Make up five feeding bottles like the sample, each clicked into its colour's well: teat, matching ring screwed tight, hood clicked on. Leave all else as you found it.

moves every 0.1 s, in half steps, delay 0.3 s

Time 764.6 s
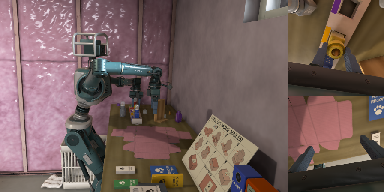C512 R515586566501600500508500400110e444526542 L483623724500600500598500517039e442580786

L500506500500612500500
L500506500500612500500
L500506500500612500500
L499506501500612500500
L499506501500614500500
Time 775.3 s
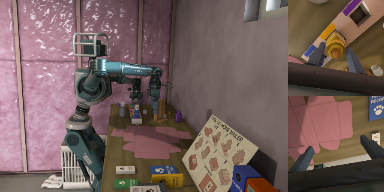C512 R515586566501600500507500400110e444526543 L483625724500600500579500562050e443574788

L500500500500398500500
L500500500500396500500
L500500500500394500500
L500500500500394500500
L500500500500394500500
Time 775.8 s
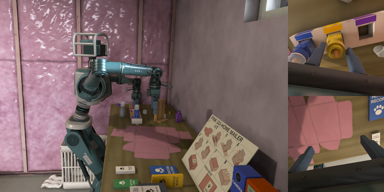C512 R515586566501600500508500400110e444526543 L483624724500600500526500597050e442575788

L500500500501394499500e499500501
L500500500501396499500
L500500500499396499500
L500500500499394499500
L500500500500402500500
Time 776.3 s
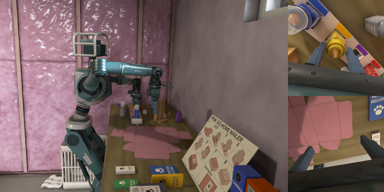C512 R515585566501600500508500400110e444526542 L483624724500600500432500573050e442576787

L500500500500440500500
L500500500500478500500
hold
L500500500500502500460
L500500500500502500460
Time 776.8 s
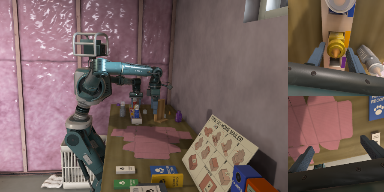C512 R515586566501600500508500400110e444526542 L483624724500600500400500505050e442577787

L500500500500500500460
L500500500500500500460
hold
hold
L500502500500540500500
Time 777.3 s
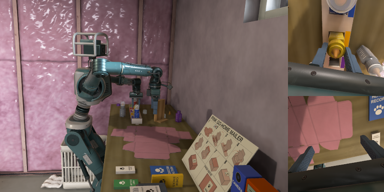C512 R515586566501600500508500400110e444526542 L483624724500600500400500504039e442577787

L500502500500580500500e501488501
L500502500500592500500
L500502500500592500500
L500502500500594500500
L500502500501594501500
L500502500501592501500
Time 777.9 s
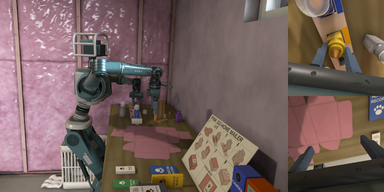C512 R515586566501600500507500400110e444526542 L483624724500600500413501550039e442575788

L499502501500590500500
L499502501501578501500
L499502501501560501500
L499502501501536501500
hold
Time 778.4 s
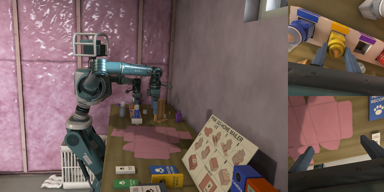C512 R515586566501600500508500400110e444526543 L483625724500600499484501599039e442575788

hold
L500500500500500500500
hold
hold
hold
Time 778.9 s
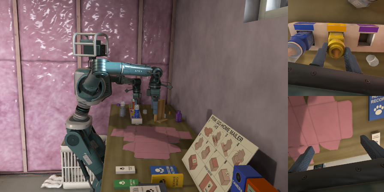C512 R515586566501600500508500400110e444526543 L483625724500600499508501600039e442575788

L500500500500500500518
hold
hold
hold
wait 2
L501474501500504500500
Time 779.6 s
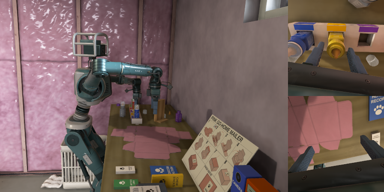C512 R515585566501600500508500400110e444526543 L483625724500600499509501600057e442575788

L509450502500498503497
L539448511501468511500
L570456518498436523500
L585460520494424527500
L587462517491420527500e549472469
L589464515487420523500e541470472
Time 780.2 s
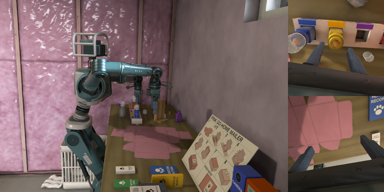C512 R515585566501600500508500400110e444526543 L487616725496600499499501600054e446573786

L593464517484420521500e537480471
L594466515481420518500
L597464515479420514500
L600464515475420510500
L600474515475420507500
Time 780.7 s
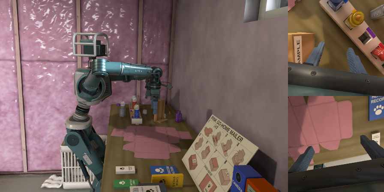C512 R515585566501600500508500400110e444526542 L512606730478595478430500572054e459567777

L593508517476428503500
L579544514482440500500
L547584510489464498500
L517610505
L503620503501498499500
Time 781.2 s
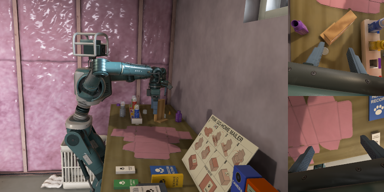C512 R515586566501600500508500400110e444526542 L538599733497585447400500505054e466566769

L500612500
L500588500
L499560501
L499532501
hold
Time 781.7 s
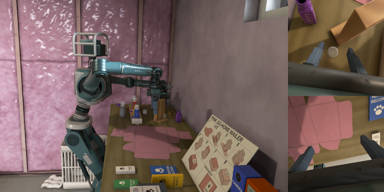C512 R515585566501600500508500400110e444526542 L544627734506582443401500489054e466579767

hold
hold
L501514501
L501530501
L500538500
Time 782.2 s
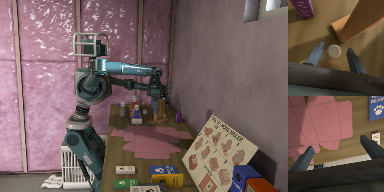C512 R515586566501600500508500400110e444526542 L544635734506582443401500489054e466582766

L500538500
L500530500
L500520500
L500510500
hold
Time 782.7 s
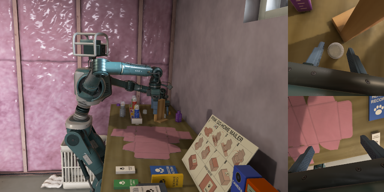C512 R515585566501600500508500400110e444526542 L544644734506582443401500489054e467585763

hold
L500500500500500500477
hold
hold
hold
hold
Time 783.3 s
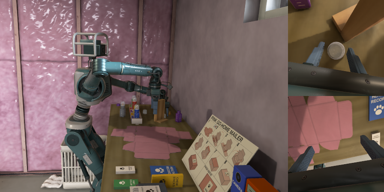C512 R515585566501600500508500400110e444526542 L544646734506582443401500489052e467586762

hold
L501500501500500500494
hold
L500500500
hold
hold
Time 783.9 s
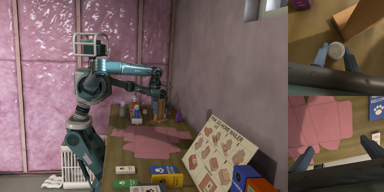C512 R515585566501600500508500400110e444526542 L545646735506582443401500489036e467586762

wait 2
L500470500
L500438500
L500408500
L499390499
L499378499
L499376499
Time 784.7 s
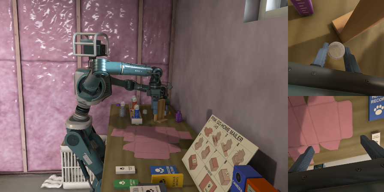C512 R515585566501600500508500400110e444526542 L545637735506582443401500489036e467584765

L499376499
L491382498500502500500
L459404492503510500500
L423434484504518501500
L398480478507524501500
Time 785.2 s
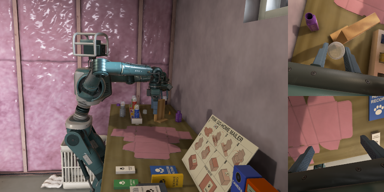C512 R515586566501600500507500400110e444526542 L544603734506582443401500490036e466570769

L385522475510530501500
L381542473508530500500
L380544475507530501500
L380546475507530501500
L383546475508530500500
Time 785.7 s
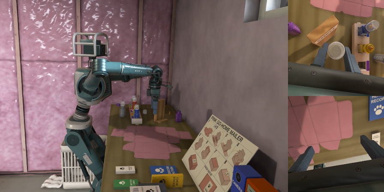C512 R515586566501600500508500400110e444526542 L520594729496586449400501510036e456567780

L385550475510528498500
L397554477508526500500
L437556486504516501500
L478554494
L499534499
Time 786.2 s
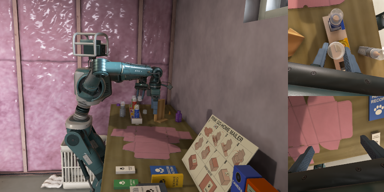C512 R515585566501600500508500400110e444526542 L487607723485590460407501536036e438571790

hold
hold
L500500500
hold
L500504500499502499500
L500506500
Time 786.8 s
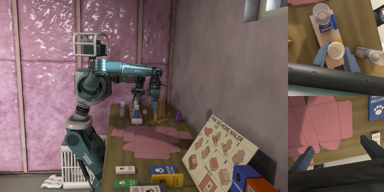C512 R515586566501600500508500400110e444526542 L482616722483591461408500540036e434573791

L499506501
L500504503
L502504504
L503502506499500501500
L503502506486500506500
L502502507476500511500
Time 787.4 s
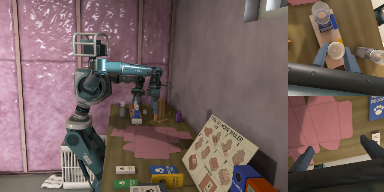C512 R515585566501600500508500400110e444526542 L482617722483590461409501541036e434573792

L500508506479500508500
L500514503490500505500
L499516501497500503500
L497518503
L497520503
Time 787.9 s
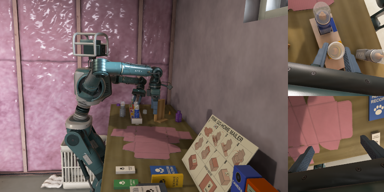C512 R515586566501600500507500400110e444526542 L483618723478583449409501541036e432575792

hold
hold
L499512501
L500504500500500500518
L500502500
hold
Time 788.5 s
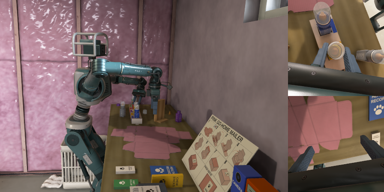C512 R515586566501600500508500400110e444526542 L483618723477582447409501541036e431575792

L499498499
hold
hold
hold
L500470500
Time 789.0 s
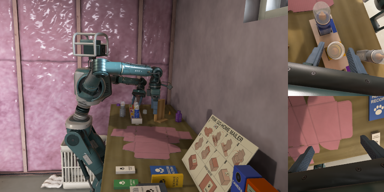C512 R515585566501600500508500400110e444526543 L482618723477582447409501541054e431575792

L504438498500498500503e507478501
L520414496500486500500
L541406491500468500500
L573430485500442500500
L602464482500420500500
L615488483497412500500
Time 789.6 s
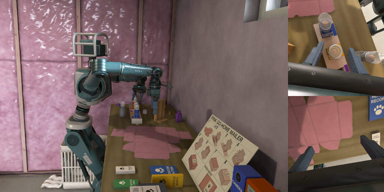C512 R515586566501600500508500400110e444526542 L484606722480582446407501536057e433571792

L617500484499410499500
L616504488500408500500
L616504491500408500500e550492475
L614504493500408500500e561490466
L612504493501410499500e573492452
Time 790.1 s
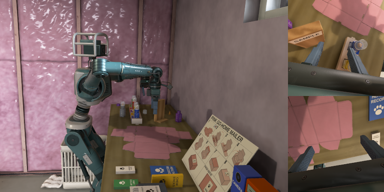C512 R515585566501600500508500400110e444526543 L511596718520582446406500466057e440570789

L609504493501410499500e585490436
L607504495501408499500
L606502496501408499500
L600504496501410499500
L585514496501422499500
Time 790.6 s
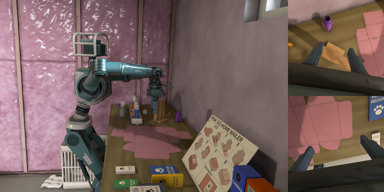C512 R515586566501600500507500400110e444526543 L542597715553582479464499407057e459567777

L571520496501434499500
L562530497500440500500
L547564496501454501500
L531596498503470500500
L517594502501484499500
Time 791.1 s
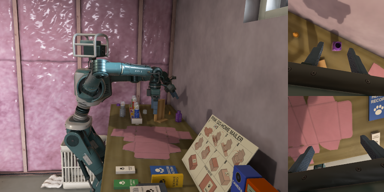C512 R515585566501600500507500400110e443527543 L567599714553582522540499408057e480564748

L504570501
L500538500
hold
hold
hold
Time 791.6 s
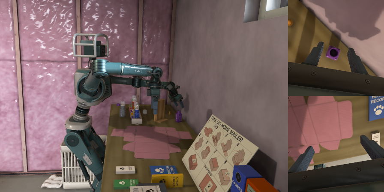C512 R515585566501600500508500400110e443527543 L575619713545582535563499422057e484571730

L499510499497518506500
L498520496495534509500
L498536496497524506500
L500550497499508501500
L501556499
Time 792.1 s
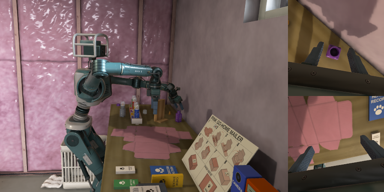C512 R515586566501600500507500400110e443527543 L575622713546584530555500416057e484573731

L500554500
L499540501
L500522500500500500473
L500510500
hold
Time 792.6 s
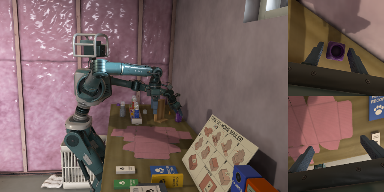C512 R515586566501600500507500400110e443527543 L575635713546585525549500413057e482579732

hold
hold
hold
hold
hold
L500472500
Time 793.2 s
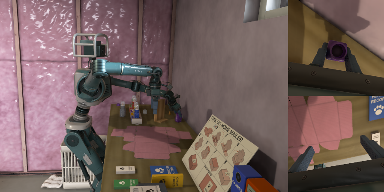C512 R515586566501600500508500400110e443527543 L575637713546585525549500413039e482580732

L500440500
L500410500
L499392499
L497382500500504500500
L492382500500510500500
L475388507500530500500
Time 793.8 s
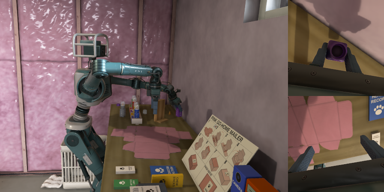C512 R515585566501600500508500400110e443527543 L575622713547585525549499413039e483575734

L457398512500552500500
L441422517500570503500
L430446518500582503500
L424466518500588500500
L422480518500588500500
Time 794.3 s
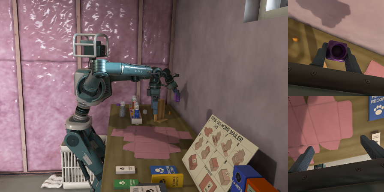C512 R515586566501600500508500400110e443527543 L568591714552584511521500402039e480561748

L420492520499588501500
L417498520499590501500
L416504521499590501500
L416508521500588500500
L415510523500588500500
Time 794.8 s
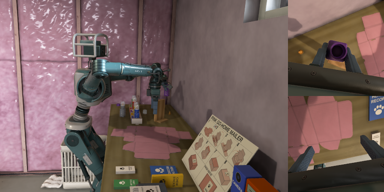C512 R515586566501600500508500400110e443527543 L546584720544585470442500418039e464563773

L412510526500590503500
L412510529500590503500
L414512530499588501500
L412512531499588501500e492500506
L413510534501588501500e488476511
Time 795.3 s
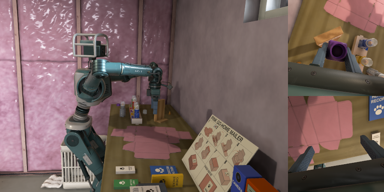C512 R515585566501600500507500400110e443527543 L522585727506585448401501489039e454567781

L413512537501588501500e484464515
Re501500501 L414516538500588503500e479460514
L416526540500588503500e474450514
L421540539501586501500e472450513
L432566536500576500500e474466511
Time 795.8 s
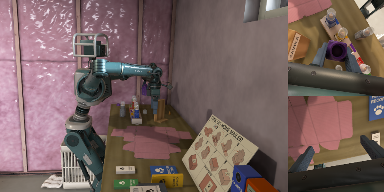C512 R515585566501600500508500400110e443527543 L498588737465585460425501567039e450564784

L445592531500562500500e479498511
L468606520500536500500e490522508
L490608508500514500500e500530503
L500588500e507524498
L501562499
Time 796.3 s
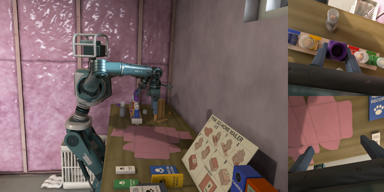C512 R515585566501600500507500400110e443527543 L480606746448585492486500599039e443555788

L500532500
hold
L500500500
hold
Re501488499 L500500500e504490498
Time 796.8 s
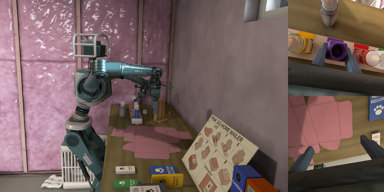C512 R515585566501600500508500400110e443527543 L479623747448585494489500599039e444561788

L500508500
L500518500
L501522501
L501520501
L500524500
L500530500
